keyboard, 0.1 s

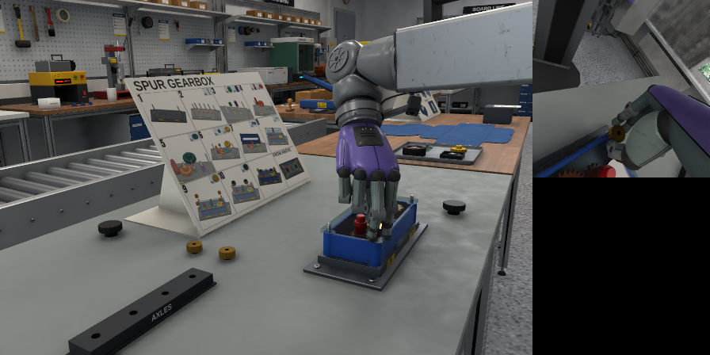R 142 212 553, -1 100 0, 0 0 -100, 19, tips 15 30 123, 24 64 123, 6 64 124, -8 31 79, -18 32 70. Base. Camera 1137, -1 25 97, 100 2 0

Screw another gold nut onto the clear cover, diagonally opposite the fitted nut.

> x15 thumb 0 5 -1 index -1 2 0 middle -1 -3 -1
